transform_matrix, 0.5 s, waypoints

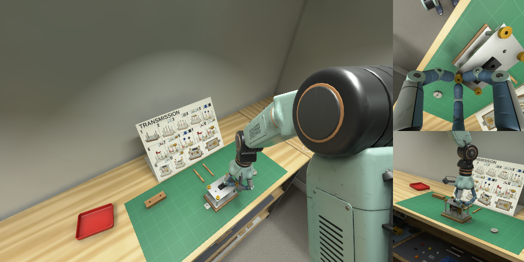R 420 -10 92, -1 0 -100, 78 63 0, 19, tips 0 -17 132, 15 9 133, -15 8 132. Base. Camera 57 201 724, 75 -8 -66, -11 -99 0
matrix: -0.626 0.780 -0.007 0.420 0.780 0.626 0.002 -0.010 0.005 -0.004 -1.000 0.092; gripper: 0.019; thumb: 0.000 -0.017 0.132; index: 0.015 0.009 0.133; middle: -0.015 0.008 0.132
base: 0.000 0.000 0.000

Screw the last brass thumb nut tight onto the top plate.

matrix: -0.955 -0.296 0.004 0.420 -0.296 0.955 -0.003 -0.010 -0.003 -0.004 -1.000 0.091; gripper: 0.018; index: 0.015 0.008 0.133; middle: -0.015 0.009 0.132
